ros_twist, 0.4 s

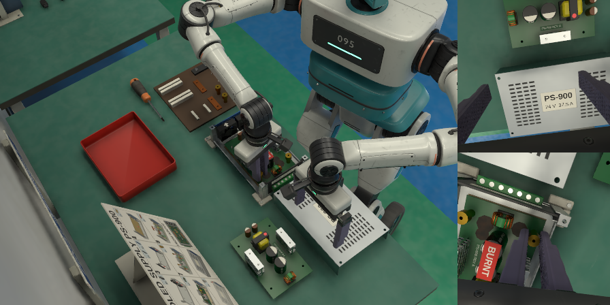R 444 -48 49, 0 0 -100, 100 -8 0, 16. L 519 191 167, 0 0 -100, -26 -97 0, 128. Base. Camera 1035 475 1267, -40 -43 -81, -65 75 -8

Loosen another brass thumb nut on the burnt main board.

right_twist: {linear: {x: 0.001, y: 0.001, z: 0.000}, angular: {x: -0.01, y: 0.01, z: 1.65}}
right_gripper: {position: 0.000}
left_twist: {linear: {x: 0.000, y: 0.000, z: 0.000}, angular: {x: 0.00, y: 0.00, z: 0.00}}
left_gripper: {position: 0.128}
cmd_vel: {linear: {x: 0.000, y: 0.000}, angular: {z: 0.000}}
